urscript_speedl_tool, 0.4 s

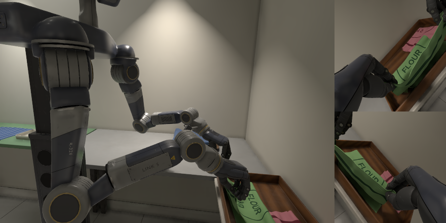R 210 354 509, 24 97 7, 93 -25 27, 0, tips 16 49 121, 21 58 127, 4 49 123, -13 48 122, -28 50 109. L 237 360 721, 22 97 -13, -84 26 48, 0, tips 12 -44 124, 22 -48 125, 5 -51 127, -13 -47 121, -28 -49 109. Base. Camera 1259, 0 21 98, 100 -2 0

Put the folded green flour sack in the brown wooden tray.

speedl(in_tool([-0.011, 0.007, 0.072, -0.02, 0.01, 0.00]), a=5) # right
rq_move(255) # right
set_thumb([0.000, 0.000, 0.000]) # right
set_index([0.000, 0.000, 0.000]) # right
set_middle([0.000, 0.000, 0.000]) # right
set_ring([0.000, 0.000, 0.000]) # right
set_little([0.000, 0.000, 0.000]) # right
speedl(in_tool([-0.010, -0.007, 0.071, 0.00, 0.00, 0.00]), a=5) # left
rq_move(255) # left
set_thumb([0.000, 0.000, 0.000]) # left
set_index([0.000, 0.000, 0.000]) # left
set_middle([0.000, 0.000, 0.000]) # left
set_ring([0.000, 0.000, 0.000]) # left
set_little([0.000, 0.000, 0.000]) # left
set_base([0.000, 0.000, 0.000])
